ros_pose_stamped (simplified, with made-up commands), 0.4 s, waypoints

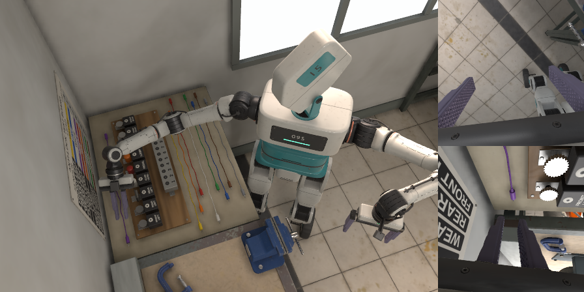R 531 -604 119, 65 27 -71, -39 92 0, 24. L 400 299 281, 0 0 -100, 0 -100 0, 128. Base. Camera 973 -24 1576, -50 -17 -85, -29 96 -2
right_pose: {position: {x: 0.5311, y: -0.6043, z: 0.1188}, orientation: {x: -0.183, y: 0.906, z: 0.076, w: 0.373}}
right_gripper: {position: 0.0238}
left_pose: {position: {x: 0.3999, y: 0.2995, z: 0.2810}, orientation: {x: -1.000, y: 0.000, z: 0.000, w: 0.000}}
left_gripper: {position: 0.1280}
base: {forward: 0.0000, left: 0.0000, turn_left: 0.000}

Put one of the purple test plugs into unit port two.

right_pose: {position: {x: 0.5421, y: -0.6007, z: 0.0647}, orientation: {x: -0.181, y: 0.907, z: 0.072, w: 0.374}}
left_pose: {position: {x: 0.3998, y: 0.2996, z: 0.2810}, orientation: {x: -1.000, y: 0.000, z: 0.000, w: 0.000}}
